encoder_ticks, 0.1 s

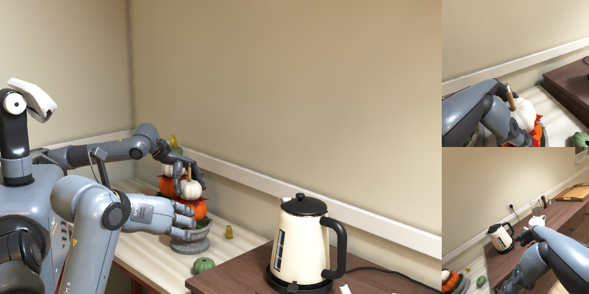R joints 18 52 43 132 -85 98 -104, 360 -201 402, 12 84 -53, 97 -20 -10, 96, tips 17 -13 122, 29 106 123, 6 107 125, -18 107 121. L joints -38 72 44 133 70 -62 63, 464 434 205, 23 -38 -90, -86 -52 0, 71, tips 19 0 124, 27 -89 128, 6 -87 126, -16 -81 123. Torso joints 525. Base. Camera 355 -1151 833, 12 95 -29, 99 -12 1
2252,2641,2541,3546,1085,3165,861,96,17,-13,122,29,106,123,6,107,125,-18,107,121,1620,2872,2546,3556,2843,1344,2767,71,19,0,124,27,-89,128,6,-87,126,-16,-81,123,525,0,0,2048

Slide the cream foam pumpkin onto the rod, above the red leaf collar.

2253,2641,2540,3546,1085,3164,861,96,17,-13,122,29,106,124,6,107,125,-18,107,121,1620,2872,2546,3556,2845,1343,2767,75,19,1,125,27,-93,128,6,-90,126,-16,-84,123,525,0,0,2048
